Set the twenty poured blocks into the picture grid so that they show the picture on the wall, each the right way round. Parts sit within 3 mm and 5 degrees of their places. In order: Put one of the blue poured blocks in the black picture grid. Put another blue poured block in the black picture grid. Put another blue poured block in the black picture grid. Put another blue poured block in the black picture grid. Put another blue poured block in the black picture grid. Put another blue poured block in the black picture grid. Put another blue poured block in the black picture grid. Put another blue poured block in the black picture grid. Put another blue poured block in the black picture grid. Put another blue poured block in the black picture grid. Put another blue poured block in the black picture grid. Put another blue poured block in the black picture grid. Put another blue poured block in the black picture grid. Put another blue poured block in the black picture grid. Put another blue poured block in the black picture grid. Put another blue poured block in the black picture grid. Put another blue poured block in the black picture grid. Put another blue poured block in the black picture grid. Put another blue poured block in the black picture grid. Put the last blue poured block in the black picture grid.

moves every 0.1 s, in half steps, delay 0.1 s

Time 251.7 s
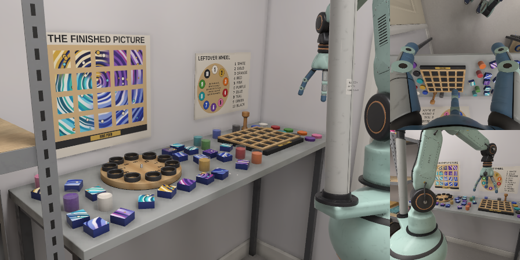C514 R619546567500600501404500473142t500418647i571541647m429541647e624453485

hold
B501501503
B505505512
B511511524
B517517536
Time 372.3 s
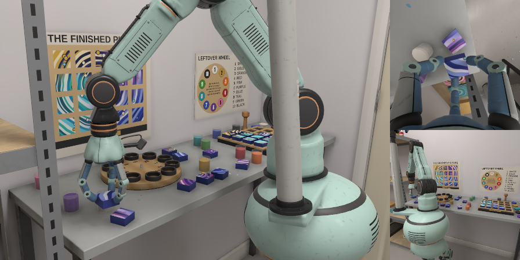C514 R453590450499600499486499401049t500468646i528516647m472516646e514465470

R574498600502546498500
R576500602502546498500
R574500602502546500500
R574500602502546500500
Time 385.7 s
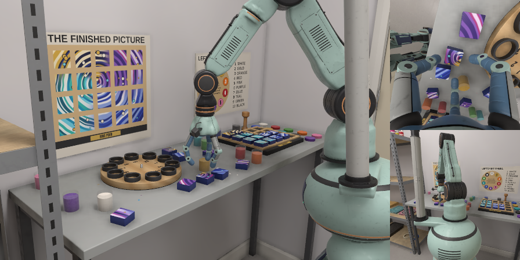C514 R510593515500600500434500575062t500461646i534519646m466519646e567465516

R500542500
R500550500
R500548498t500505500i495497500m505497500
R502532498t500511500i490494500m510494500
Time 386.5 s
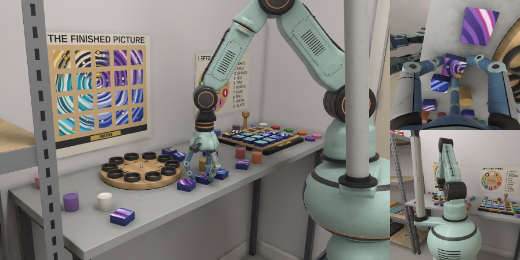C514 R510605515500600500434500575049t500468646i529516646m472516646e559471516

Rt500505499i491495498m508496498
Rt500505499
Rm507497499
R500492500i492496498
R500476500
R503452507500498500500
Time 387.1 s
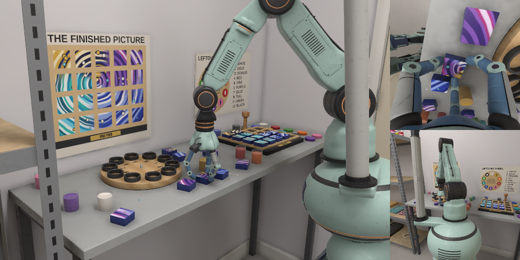C514 R510604515500600500434500575048t500468646i528516647m472516647e561469516

R510432519500494500500
R519436537500486500500
R530460564500478500500
R540482586500472500500
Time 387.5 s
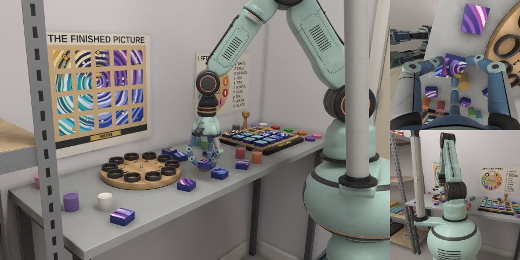C514 R513591521499600500429500570048t500468646i528516647m472516647e572462519

R549494601500468498500
R555500608500466498500
R555500610500466500500
R555500612502464500500
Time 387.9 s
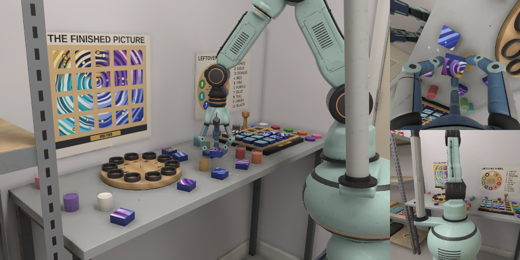C514 R524590543500600499414500551048t500468646i528516647m472516647e578460526

R555502612502464500500
R556502614502466500500
R553500612502466500500
R553500612502466500500m508498498
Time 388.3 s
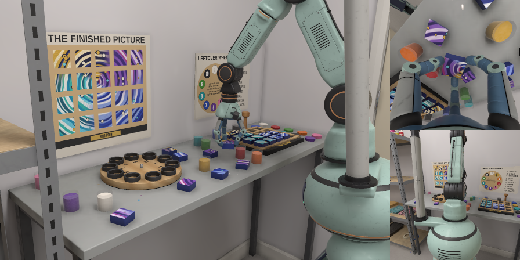C514 R537590567499600499404500527048t500468646i528516647m472516647e582461535

R556502614502464500500
R556502614502464500500
R554502614502466498500
R554502614502466498500
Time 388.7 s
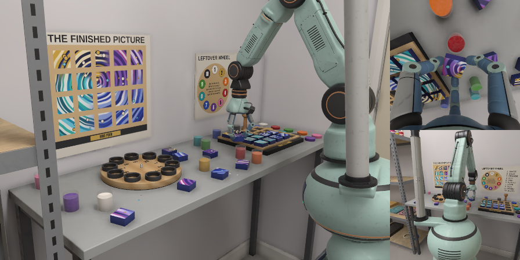C514 R549590591499600499400499500048t500468646i529516647m472516647e584464546

R553502612502466500500
R554502614502466500500
R556502614502464500500
R553502610502466500500
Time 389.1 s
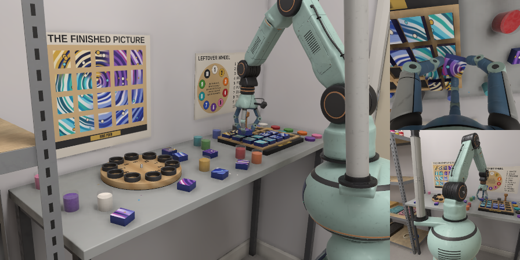C514 R561590616500600499403500475048t500468646i529516647m472516647e588470559

R550502605502468500500
R543508588502472500500
R530518564502478500500
R517524537502486500500
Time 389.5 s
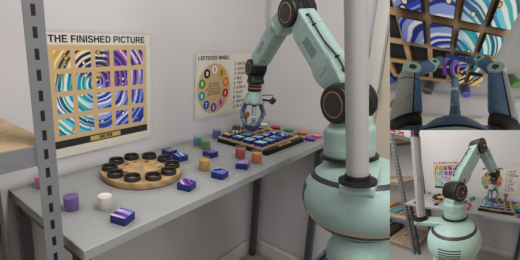C514 R570590634500600499410499456048t500468646i529516647m472516647e590476568

R507526515
R503522504
hold
hold
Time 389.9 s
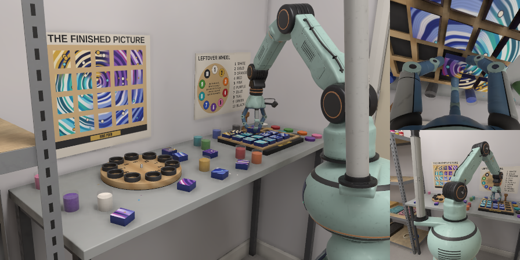C514 R573596639500600500413500450048t500468646i529516647m472516647e591481572

hold
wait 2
R498500498
hold
hold
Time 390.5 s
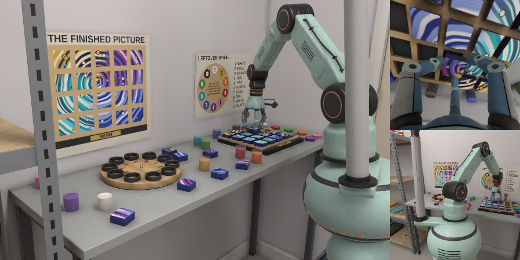C514 R572596639500600500413500450048t500468646i529516647m472516647e590481572

hold
R503502504t500508498i486494495m512495496
R507506505500498500500t500512496i481491492m518492493
R507508505t500512496
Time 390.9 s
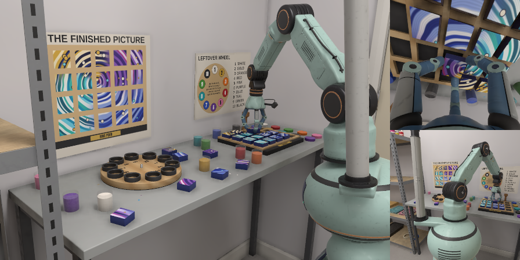C514 R573596640500600500414500450047t500469646i528516646m472516646e591481573

R505508505i481490493m518492493
R503510504
R502512502i482491493
R500512500
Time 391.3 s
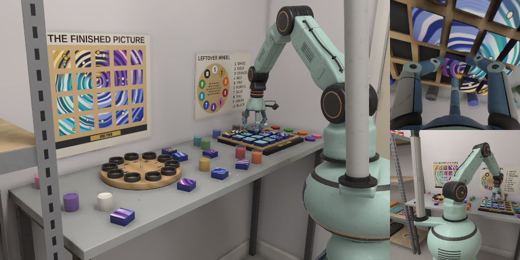C514 R574599640500600500414500449047t500470646i528516646m472516646e591483574

R500512500t500509497i486493495m514494495
R500510500t500503499i495497499m505498499
Rt500499500i501501500m499501500
Rt500497500i502502500m497502500
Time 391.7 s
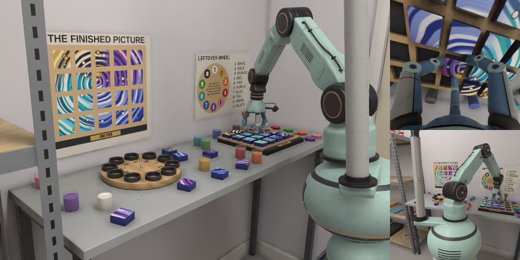C514 R574600641500600500414500449049t500469646i529517647m472516646e590483575

Rt500497500i502502500m497502500
Rm498501500
hold
R500498500
R500484500
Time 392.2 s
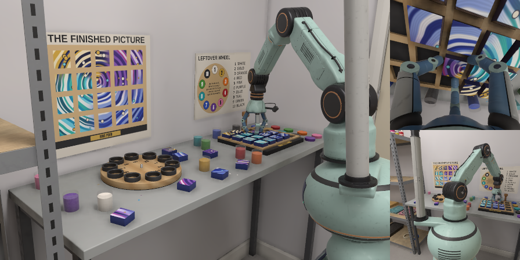C514 R574600640500600500414500449055t500466646i531518647m469518646e590483575

R498468498t500497500i503501500m497501500
R489462494500496500500t500496500m497502500
R475466484500490500500
R450482471500482500500
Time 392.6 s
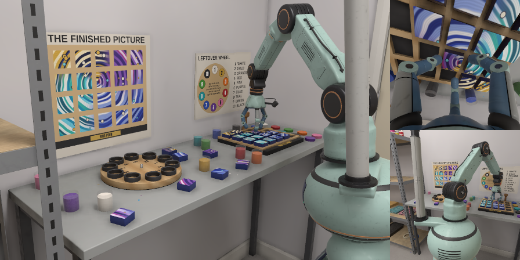C514 R571593639500600500416500447060t500462646i533519647m467519646e590480571

R427494457500476500500
R408500444500470500500
R399500437500468500500
R394500434498468500500
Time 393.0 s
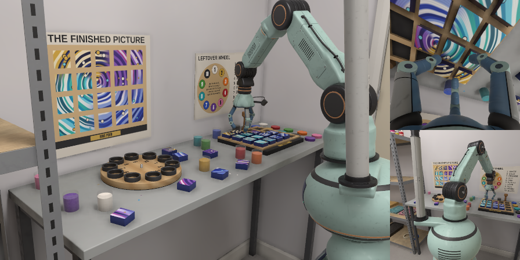C514 R552593627500600501429501430061t500462646i534519647m466519646e582478565

R392500435498468500500
R390500435498466500500t500499500
R392500435500466502500
R395500436500468502500
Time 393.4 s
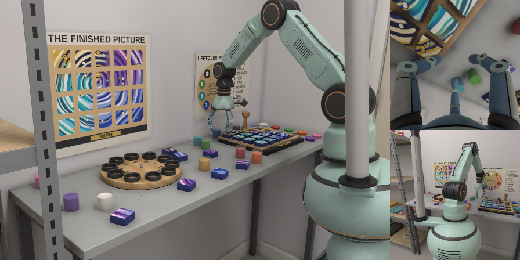C514 R529593613501600500448501415062t500461646i534519647m466519646e572479558

R392500435498468502500
R392500435498466500500
R392500435500466500500
R392502435500468502500
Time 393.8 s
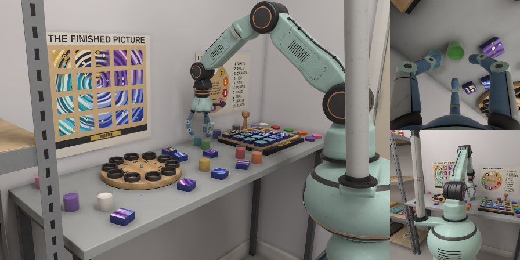C514 R505592599501600500471501404062t500461646i534519647m466519646e561483552

R395502436498468502500
R404502443498468502500
R418504452498472502500
R442510464500480502500
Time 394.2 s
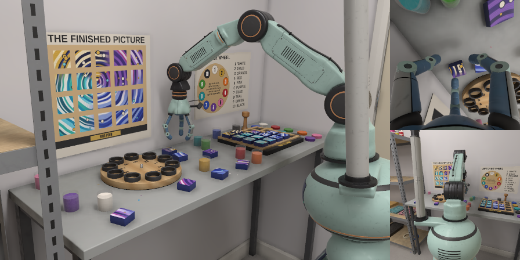C514 R484593586500600500494500400062t500461646i534519647m466519646e551491547

R465516478500488500500
R484510491
R496504499
R500500500500500502500
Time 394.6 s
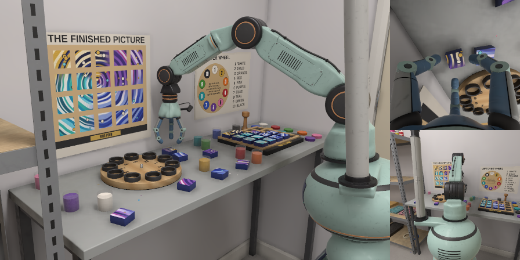C514 R479595583501600500499500400062t500461646i534519647m466519646e548494546

hold
hold
R498518500
R496536501
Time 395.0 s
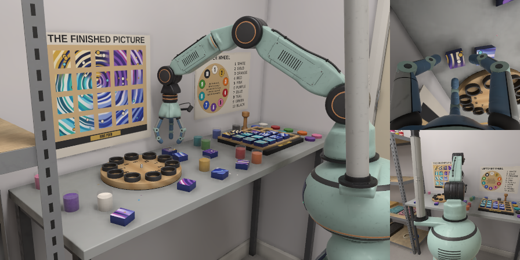C514 R479596583500600500499500400062t500461646i534519647m466519646e547495547

R496544501
R498538500t500505500i495497500m505497500
R500526500t500511500i490494500m510494500
R500514500t500511500
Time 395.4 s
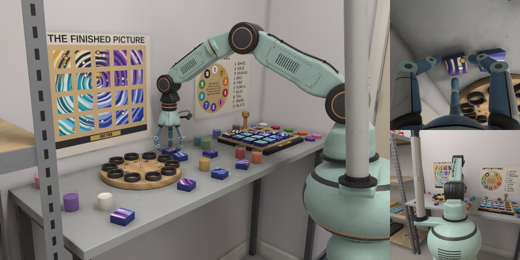C514 R479604583500600500499500400057t500463646i532518647m468518646e546499547

Rt500502500i496498499m504498499
Rt500503498i493496497m506496497
hold
Ri494496498
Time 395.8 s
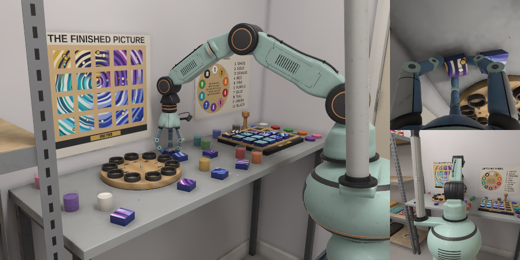C514 R479605583500600500499500400049t500467646i528516646m472516646e545499548

R500498500i495497498m505497499
R500484500t500505499
R502464502
R510442508500510500500
R519432517500524500500
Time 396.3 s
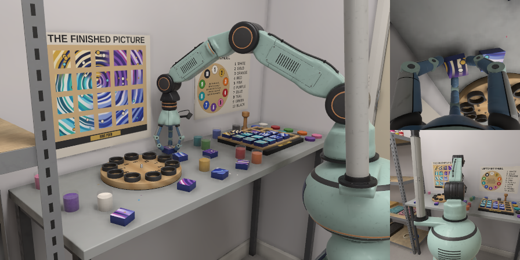C514 R479600584500600500498500400049t500467646i528516646m472516646e547495547

R538446530500544500500
R557472544500564498500
R571490556498578498500
R579498563500584500500
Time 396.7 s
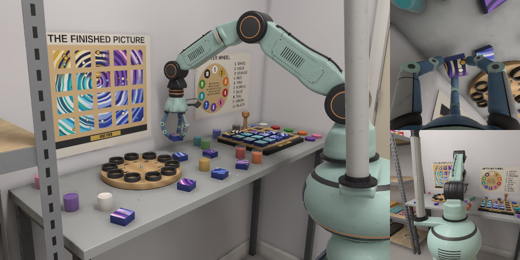C514 R489590591500600500461500408049t500467646i528516646m472516646e555488550

R584500568502588500500
R583500566500586498500
R583500566500586498500
R584500568500588498500
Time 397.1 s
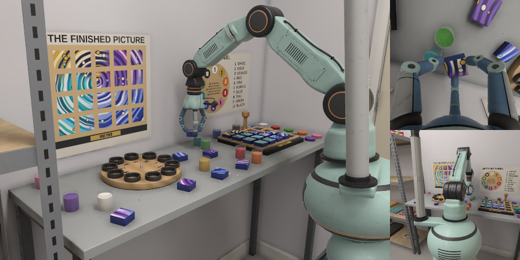C514 R507590606500600500413499451049t500467646i528516646m472516646e564484556

R583500566500588498500
R583500564500586498500
R583500566502586498500
R584500568502588498500t500504499i496496499
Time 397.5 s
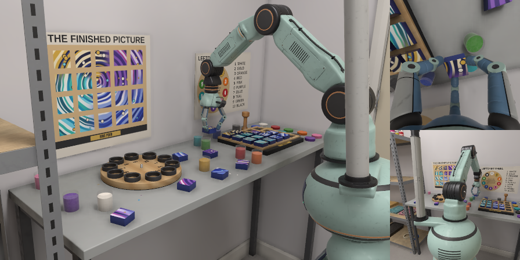C514 R525590620500600499401500515049t500467646i528516646m472516646e572482563

R581500566502586500500
R581500566502586500500
R583500566500586498500
R583500566500586498500
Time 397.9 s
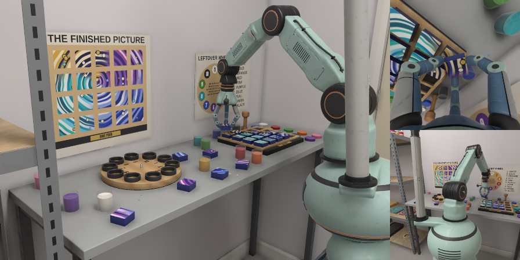C514 R541590633499600500425500566049t500467646i528515646m472516646e578483568

R576500561500584498500
R571502554500578498500
R555510543502562500500
R538522530502544500500
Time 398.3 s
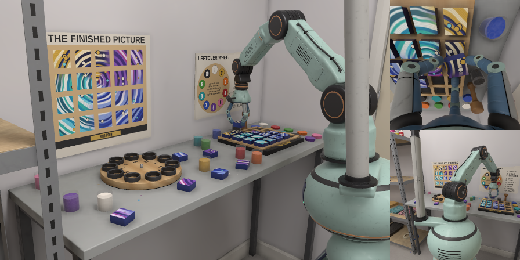C514 R560590647500600499484501599049t500467646i528515646m472516646e586487576

R519526515502524498500
R507524505
R500516500
hold
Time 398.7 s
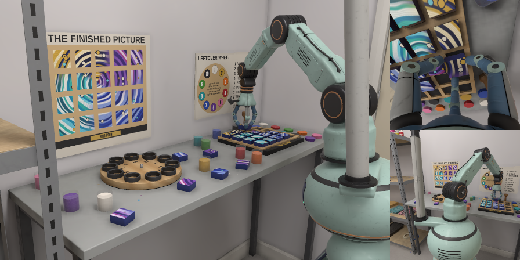C514 R564596650500600500500500600049t500467646i528515646m472516646e587490579

hold
hold
R498504500500502500500t500508498i490494497m509493497
R498508502t500512496i485491494m514490494
R498512502
